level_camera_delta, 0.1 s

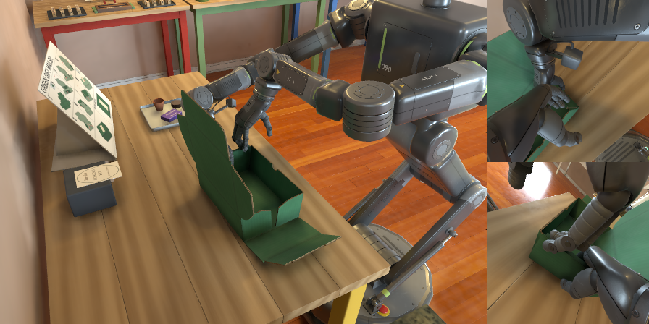R -64 665 859, 0 100 0, 54 0 -84, 5, tips 15 36 124, 21 56 125, 4 57 124, -13 56 121, -28 56 109. L 32 577 915, 28 96 8, 92 -29 25, 64, tips 15 -5 125, 21 -88 125, 4 -81 122, -12 -89 122, -27 -90 109. Base. Camera 1463, 0 59 81, 100 1 0

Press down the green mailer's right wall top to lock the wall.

R500501500500500500495t500508497i500498500m500497498r500498499l500500500 L499501500500500500509t500500500i500501500m498482506r500500500l500499500 B500500500
